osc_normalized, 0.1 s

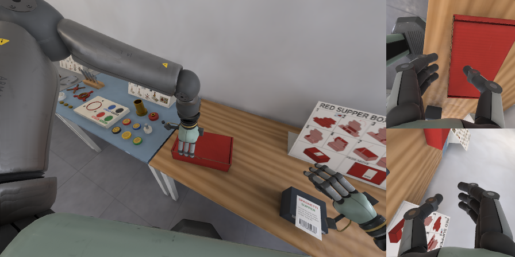R 371 -378 188, 84 54 -9, -14 37 92, 31, tips 0 -25 145, 23 23 146, 0 23 146, -23 23 147. L 445 69 154, 1 0 -100, 99 -12 1, 50, tips 0 35 145, 23 -33 147, 0 -32 147, -23 -33 147. Base. Camera 131 9 632, 66 10 -75, 14 -99 0

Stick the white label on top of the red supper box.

[0.000, 0.000, -0.002, 0.008, 0.002, 0.000, 0.51, 0.000, 0.000, 0.000, 0.000, 0.000, 0.000, 0.000, 0.000, 0.000, 0.000, 0.000, 0.000, 0.010, 0.008, 0.002, 0.001, 0.001, 0.007, 0.25, 0.000, -0.009, 0.005, 0.000, 0.014, -0.002, 0.000, 0.009, 0.000, 0.000, 0.014, 0.000, 0.000, 0.000, 0.000]
